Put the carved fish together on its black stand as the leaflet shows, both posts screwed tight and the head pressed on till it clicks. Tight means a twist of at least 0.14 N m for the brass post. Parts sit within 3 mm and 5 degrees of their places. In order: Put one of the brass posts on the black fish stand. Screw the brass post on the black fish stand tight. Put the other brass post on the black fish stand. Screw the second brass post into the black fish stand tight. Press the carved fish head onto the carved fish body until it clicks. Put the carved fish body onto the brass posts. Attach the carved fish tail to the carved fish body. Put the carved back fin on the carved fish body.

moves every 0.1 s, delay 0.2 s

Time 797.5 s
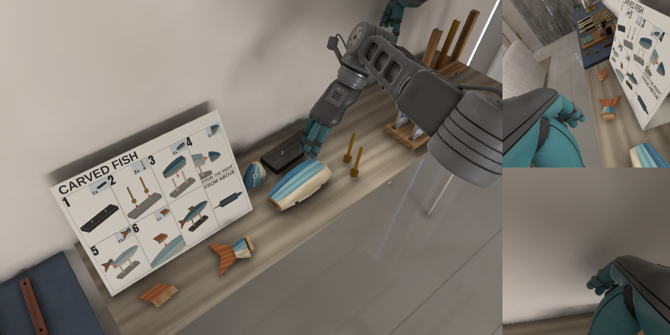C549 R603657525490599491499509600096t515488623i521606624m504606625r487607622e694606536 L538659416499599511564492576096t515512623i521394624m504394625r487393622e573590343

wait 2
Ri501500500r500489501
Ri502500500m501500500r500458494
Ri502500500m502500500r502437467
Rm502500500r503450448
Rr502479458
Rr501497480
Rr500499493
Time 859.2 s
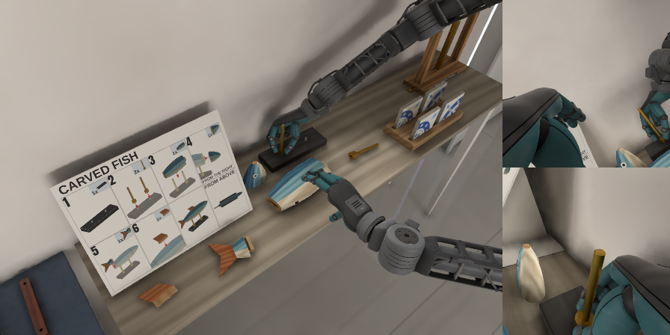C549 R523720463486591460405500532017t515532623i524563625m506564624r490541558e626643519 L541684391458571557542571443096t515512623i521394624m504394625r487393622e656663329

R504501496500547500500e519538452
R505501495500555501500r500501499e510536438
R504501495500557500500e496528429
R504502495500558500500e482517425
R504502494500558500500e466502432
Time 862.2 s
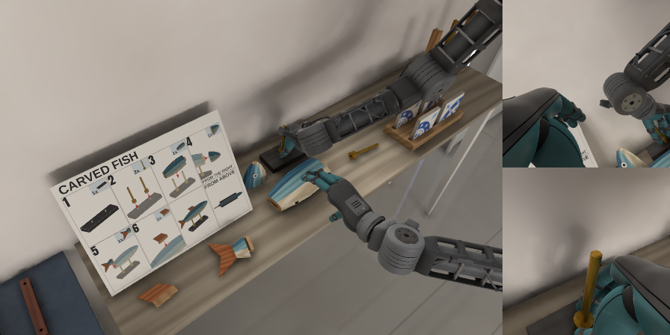C549 R524720461461590517541500591017t513531623i524562625m506563624r490540560e613656465 L541684391457571556542571443096t515512623i521394624m504394625r487393622e656663329

R501501504500461500500t500496500i500504500m500505500
R500501506500447500500e539513566
R498500506500442500500t500498500e533501575
R496500505500441500500m500504502e524489576
R496500503500441500500e512477572
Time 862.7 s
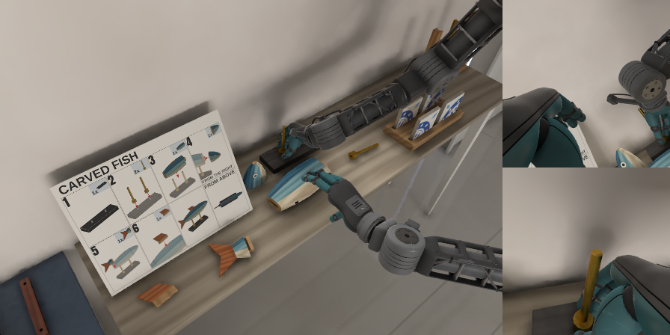C549 R524720462459591490476500597025t513526623i524567625m506566623r490540562e627659488 L541684391458571557543571443096t515512623i521394624m504394625r487393622e656663329

R496500503500444500500m500503502e500468565
R496500502500447500500m500504502e486461556
R496499502499456500500
R497499503499476501500m501505502
hold
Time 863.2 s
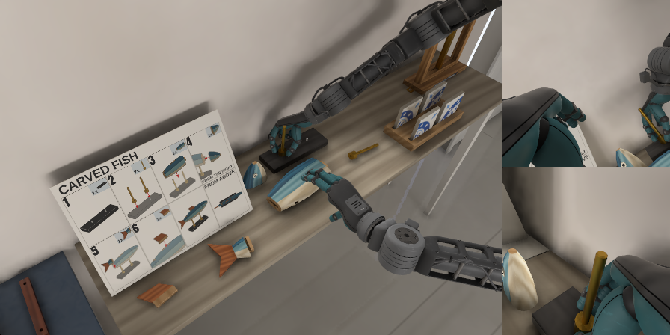C549 R524720462486591461406500535026t513526623i524567625m506567624r490540562e625643518 L541684391458571557542571443096t515512623i521394624m504394625r487393622e656664329

R501500500499499500500m501500500
R500500501m500499500
Rm499498500
Rt502499501m499501500r500500505
Rt503505500i499497500m500498500r500500503
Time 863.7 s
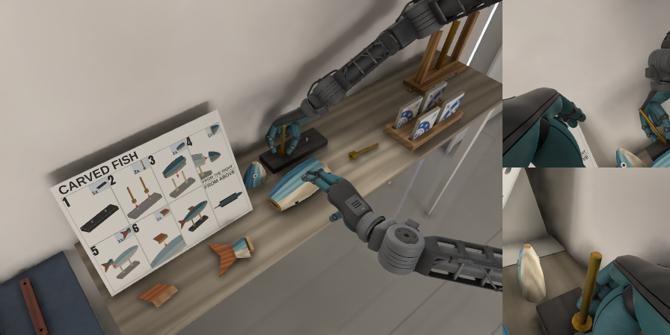C549 R523720462488591460404500529028t513525623i524567625m506569625r490540562e624642520 L541684391458571557542571443096t515512623i521394624m504394625r487393622e656664329

R499501501t503514497i499493498m500494498r500501500
Rt503521494i499490497m500490497r500500497
R499500500r500500497
Rt501512497r500500497
Rt501515496i499491498m500495499r500500497
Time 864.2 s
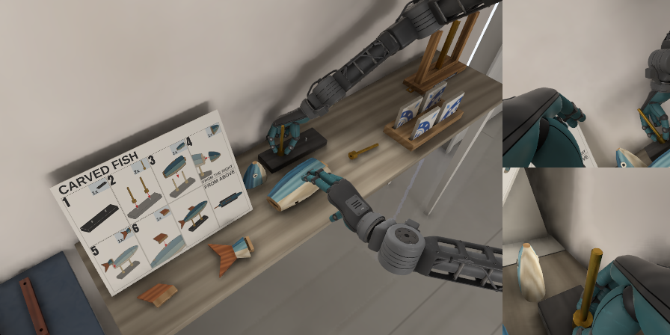C549 R523720463488591460404500529017t515531623i524564624m506563623r490540562e624642520 L541684391458571557543571443096t515512623i521394624m504394625r487393622e656664329

Rt502516495i499490498
R499499500500501500500t502518494i498489497m499493498r500501497
R500500500500503500500t502519494i498488497m499492497
R501500498500511500500t503519494r500501498
R503501497500530500500r500501498
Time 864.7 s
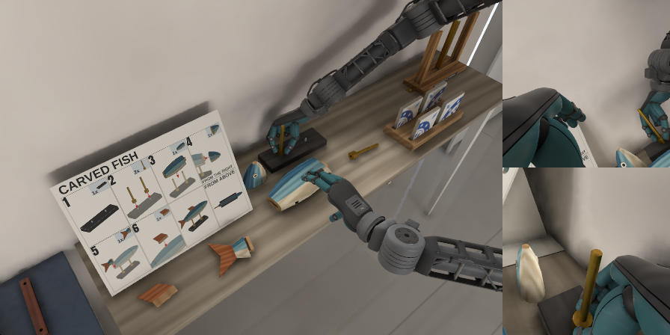C549 R523720463487591460405500531016t514531623i523563625m506563624r490541558e624642520 L541684391458571557543571443096t515512623i521394624m504394625r487393622e656664329

R504501496500547500500t504517495i498489497m500494498e519538454
R505501495499556500500t505519494i498488496m500492497r500501499e509536439
R504501495500559500500e496529429
R504502495500560500500e482518423
R503502495500559500500t504518494m500493497e470505423
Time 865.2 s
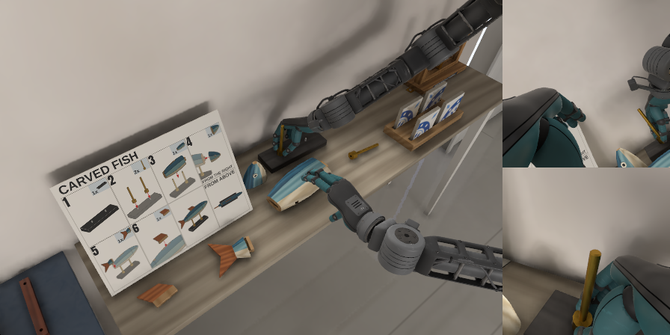C549 R524720462462591482458500591016t514532623i524563625m506562624r490543556e629658495 L541684391458571557543571443096t515512623i521394624m504394625r487393622e656663329

R503501494500557500500e461491427
R503501494500553499500t503514496i498491497m500495498e455480436
R503501495500532499500t501506499i499496499m500498499
R502501497501507499500t500499500i500501500m500501500
R502501503501479500500t500497500i500503500m500503500
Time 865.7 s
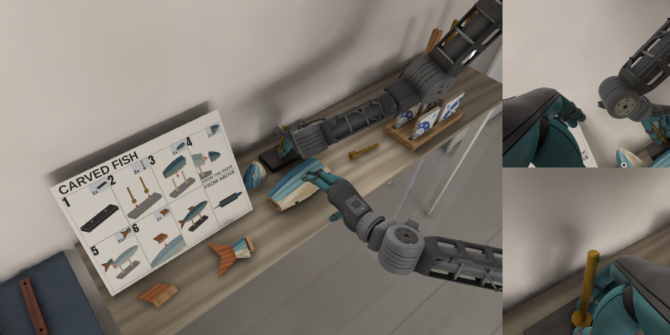C549 R524719461462590519546501589017t514531624i524563625m506562624r490543556e612655462 L541684391457571556542571443096t515512623i521394624m504394625r487393622e656663329

R500501506500457500500t500496500i500505500m500505501
R500501507500445500500t500494500i500506500m500508501r500498504e542514568
R498500506501441500500t501495500m500510502r500499505e534501576
R497500504501440500500t501496500i500502500m500510502r500499505e524488577
R497500503500440500500t501504501i500495500m500502503r500499507e512476574
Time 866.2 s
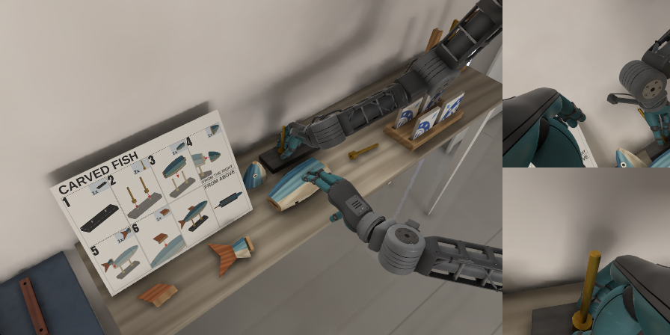C549 R524720462461591486464499593031t515524624i524570626m506569624r490541560e628660487 L541684391458571557542571443096t515512623i521394624m504394625r487393622e656663329

R496500502499443500500i500494500m500497502
R496501502499447500500t500505500i500494500m500495501
R497500501499460500500t500501500i500496500m500497501
R499500502t499502499i500499500m500502501
R501500500499506500500t500508498i499497499m500501500r500500499e503504497
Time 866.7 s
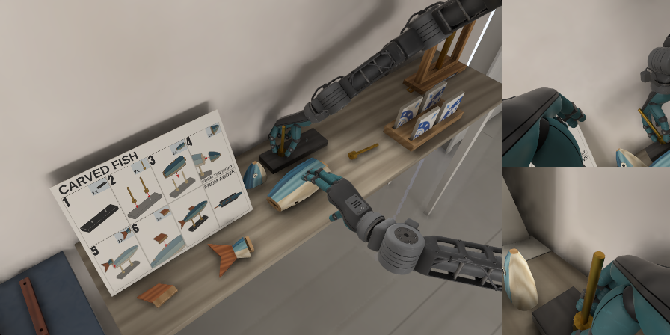C549 R523720462485591461406500535022t516527625i524564626m506564624r490540566e626644518 L541684391458571557542571443096t515512623i521394624m504394625r487393622e656663329

R503501497499530500500t501516496i499494498m500497498r500500497
R503501496499546500500t502522493i499491497m500492497e518537453
R503501497499555500500t503521493i498489496m500492497r500500497e509536439
R502501497500559501500t504519494i498488496r500500497
R502501496501560500500t505519494i498487496m500492498e481518423
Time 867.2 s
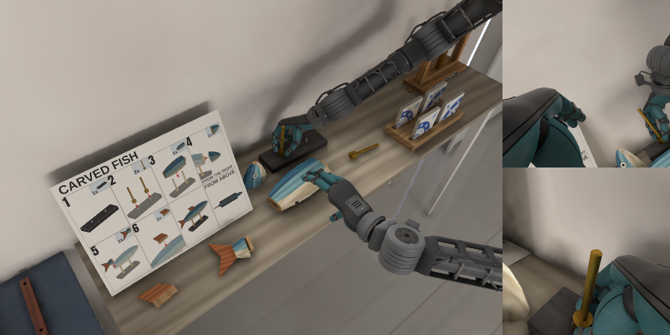C549 R524720462467591473439501579016t513532623i524563625m506563624r490540563e631656502 L541684391458571556543571443096t515512623i521394624m504394625r487393622e656663329

R503501494500559500500r500500497e463500431
R502501495500558500500t505520493e454487437
R502501495500553499500t504515495i498490497m499494498e452479440
R502501495500532499500t501506498i499497499m500498499r500500501
R502501498501507499500t500499500i500501500m500501500
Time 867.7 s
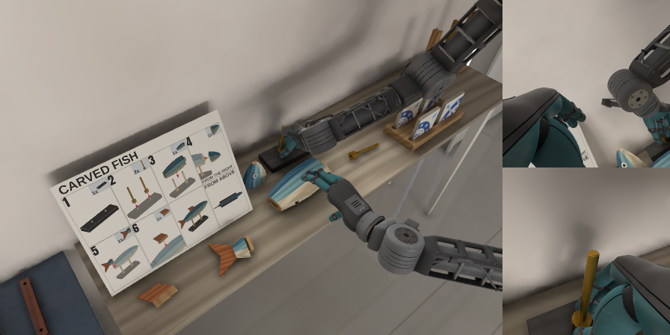C549 R525719461462591518544501590016t514531624i525563626m507562624r490540559e613656466 L541684391457571556542571443096t515512623i521394624m504394625r487393622e656663329

R502501503501479500500t500497500i500503500m500504500
R500501505500457500500t500496500i500505500m500506500
R499500507500445500500t500494500i500507499m500509501r500500503e541513570
R498500506500441500500t501495500m500510502r500500504e533500578
R497500504500439500500i499502500m500509503r500500504e524486578
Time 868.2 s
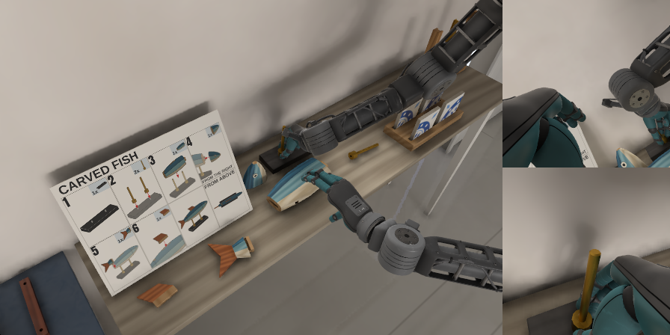C549 R524720462458591499497500600026t514526624i524568625m507566623r490540561e623660481 L542684391458571557543571443096t515512623i521394624m504394625r487393622e656663329

R497500503500439500500m500508503r500500503e512474573
R496500502500443500500r500500502
R496500501499447500500m499506502e485461553
R497500501499458500500m499506503
R499500503499478501500
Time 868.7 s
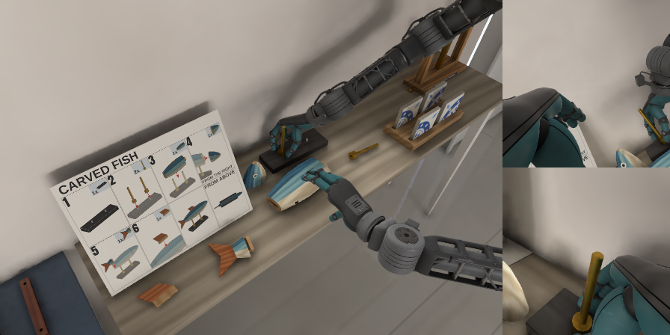C549 R523720462481591464411500547033t515523624i524570625m506573625r490540566e627646516 L541684391458571557543571443096t515512623i521394624m504394625r487393622e656663329

hold
Rm500502501
hold
R500502498t500503501i500497500m501494500
R500502498m501493499
R500502498t500504500i500495500m500488499
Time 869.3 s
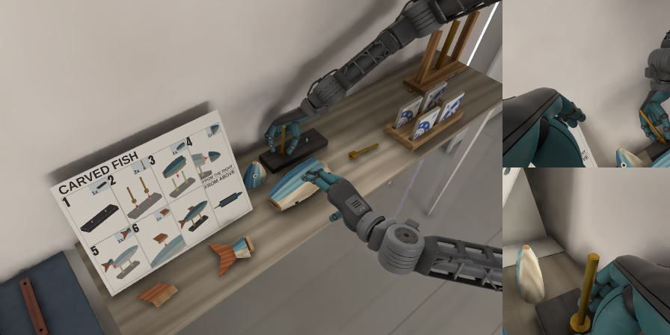C549 R523719463487591460404499529035t515523624i524570625m506575626r490540566e624641520 L541684391458571557542571443096t515512623i521394624m504394625r487393622e656663329

Rt501500500i500495500m500493499
Rt501500500m500494500
Rt501504499i500500499m500500499
Rt501512498i500498499m499497499r500500498
Rt502519495i499494498m499494497r500500497
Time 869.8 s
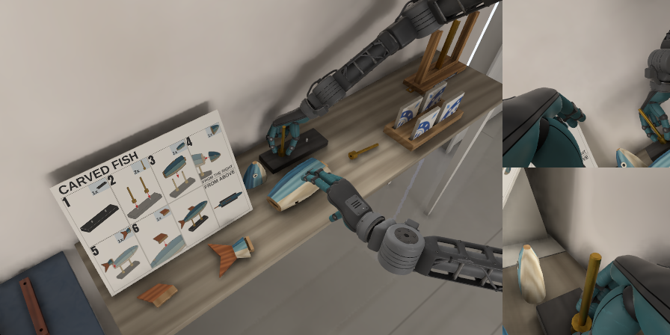C549 R523720462487591460404499529024t515524625i524563625m507564625r490540566e624641520 L541684391458571557542571443096t515512623i521394624m504394625r487393622e656663329

Rt502523493i499491498m499491497r500500497
Rt502520493i499492497r500500497
R498499500500501500500t502521493i499490497m500493498r500500497
R499500501500503500500
R500500499500513500500i498490497r500501497
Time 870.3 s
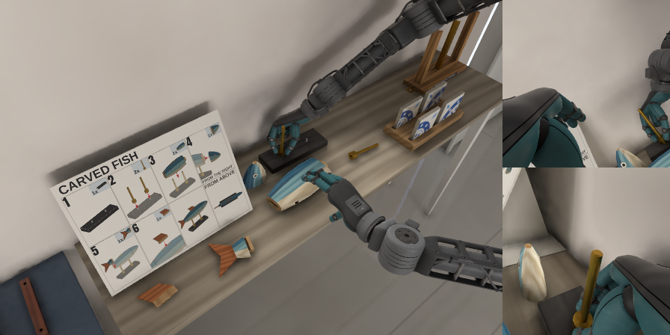C549 R523720462487591460404500529017t515530624i524562624m506562624r490540562e624641520 L541684391458571557543571443096t515512623i521394624m504394625r487393622e656663329

R503501497500531499500e517529472
R506501495499547500500
R506501495499554500500t505519494m499491496r500501498e510536442
R506501495500556500500e496528434
R505502495500556500500e484518429
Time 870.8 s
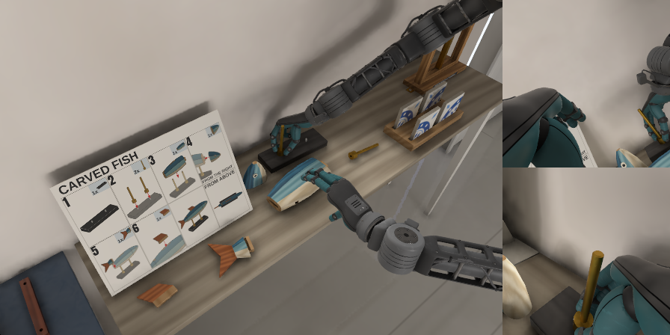C549 R524720462469591471431500573016t512532623i523563625m506563625r490541558e630655503 L541684391458571557542571443096t515512623i521394624m504394625r487393622e656663329

R505501494500547500500t503512497i499493498m500494498
Rt500502500i500499500m500499500r500500501
R501501499500496499500t499499500i500502500m500502500
R499501504500470500500t500497500i500504500m500504500
R497501506500452500500t500495500i500506500m500507501r500499501e518490562
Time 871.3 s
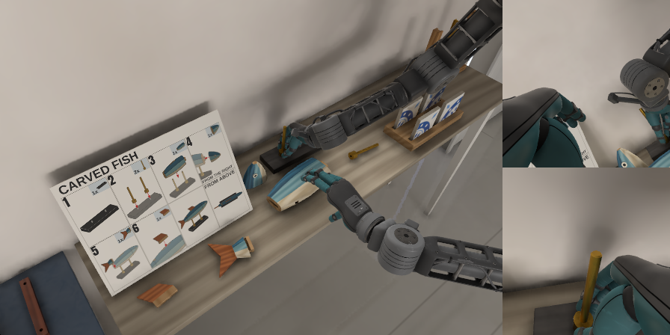C549 R525719461457590498495500600018t513530624i524563625m506563624r490542557e625660482 L541684391458571556542571443096t515512623i521394624m504394625r487393622e656663329

R496500505501445500500t501494500m500508502r500498504e511479570
R495500504500445500500t502501500i500496500m500500502r500498508e500469565
R495500502499446500500t502502500i500496500r500499507e488462557
R496500502499453500500t501501500i500495500e480461544
R498500503499475501500t500503500i500501500m500503501e486476523
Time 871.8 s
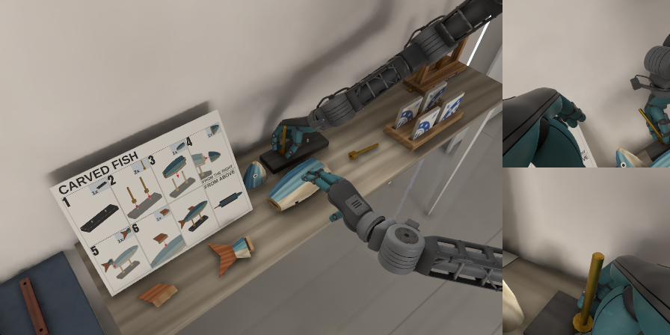C549 R524720462475591467420500560026t514525624i524566625m506565624r490540563e628648514 L541684391458571557542571443096t515512623i521394624m504394625r487393622e656663329

R500500501499499500500t501512498i499497499m501500500r500500499
R503501497499524499500t501520495i499493498m500495498r500500497
R504501496500543500500t502523492i499490497m500492497
R505501496500553501500t503519493r500500497e514539443
R504501496500555501500t504519494i498489497m499490497r500500497e501531435
